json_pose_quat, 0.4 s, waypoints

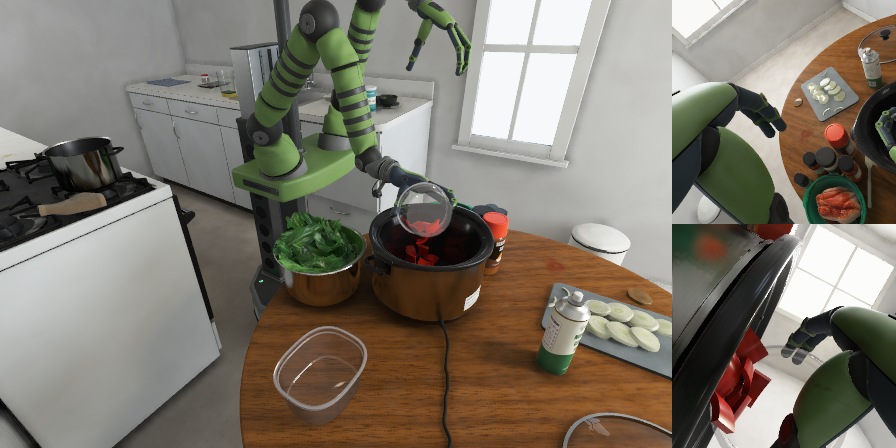R 679 -335 998, 60 -79 -15, 79 61 -1, 117, tips 16 -26 142, 23 107 144, 6 106 144. L 579 -97 1277, 0 0 -100, -100 0 0, 118, tips 15 27 141, 23 -110 144, 6 -110 144. Camera 977 -1070 1430, -52 68 -52, 81 59 -4
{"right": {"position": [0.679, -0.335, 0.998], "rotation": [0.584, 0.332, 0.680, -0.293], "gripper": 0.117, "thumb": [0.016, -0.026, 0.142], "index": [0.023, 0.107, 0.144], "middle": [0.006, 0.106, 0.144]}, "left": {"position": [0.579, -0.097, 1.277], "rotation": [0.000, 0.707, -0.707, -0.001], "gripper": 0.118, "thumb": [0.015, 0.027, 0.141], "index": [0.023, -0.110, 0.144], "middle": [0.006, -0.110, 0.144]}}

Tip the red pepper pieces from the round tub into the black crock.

{"right": {"position": [0.671, -0.325, 1.016], "rotation": [0.656, 0.297, 0.611, -0.329], "gripper": 0.102, "thumb": [0.015, -0.015, 0.146], "index": [0.021, 0.096, 0.145], "middle": [0.006, 0.103, 0.144]}}
